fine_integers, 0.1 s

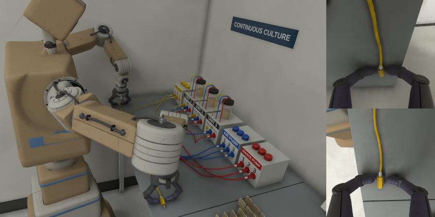R 261 -408 -1, 0 0 -100, 97 -25 0, 24, tips 0 -21 130, 0 20 131. L 385 325 0, 8 42 -91, -98 19 0, 24, tips 0 20 130, 0 -20 131. Base. Camera -52 -866 635, 47 75 -46, 86 -50 7
26106,-40774,-121,-24766,-19260,-19,2369,0,-2054,13016,0,1975,13089,38524,32518,43,-17659,21442,3942,2370,0,2045,12998,0,-1985,13050,0,0,0

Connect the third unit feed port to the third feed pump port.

26104,-40780,-333,-24771,-19276,-76,2398,0,-2049,13017,0,1973,13109,38486,32468,-212,-17660,21450,3914,2424,0,2044,13005,0,-2070,13030,-4,-2,0
